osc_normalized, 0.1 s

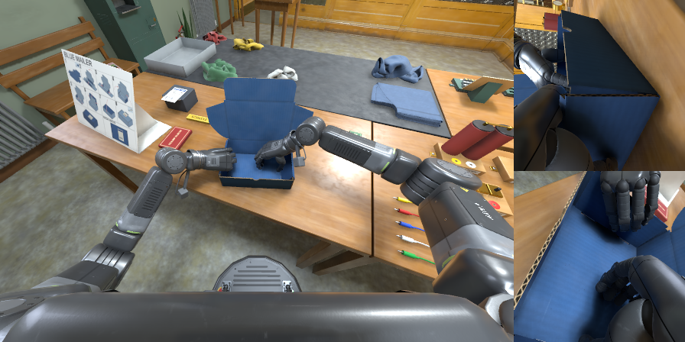R 471 -49 17, 0 0 -100, 23 97 0, 53, tips 15 15 124, 20 85 125, 4 81 125, -13 82 122, -27 84 109. L 485 106 30, 65 -18 -74, 15 98 -10, 6, tips 15 -23 123, 21 -43 123, 4 -43 123, -13 -47 122, -28 -49 109. Base. Head 0 53. Camera 84 1 550, 57 0 -82, 0 -100 0

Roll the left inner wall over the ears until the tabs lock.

[-0.002, -0.001, 0.001, 0.000, 0.000, 0.000, -0.11, 0.000, 0.000, 0.000, 0.000, 0.000, 0.000, 0.000, 0.000, 0.000, 0.000, 0.000, 0.000, 0.000, 0.000, 0.000, -0.005, 0.002, -0.026, 0.000, 0.000, 0.000, 1.00, 0.000, 0.000, 0.000, 0.000, 0.000, 0.000, 0.000, 0.000, 0.000, 0.000, 0.000, 0.000, 0.000, 0.000, 0.000, 0.000, 0.000, 0.000, 0.000, 0.000]
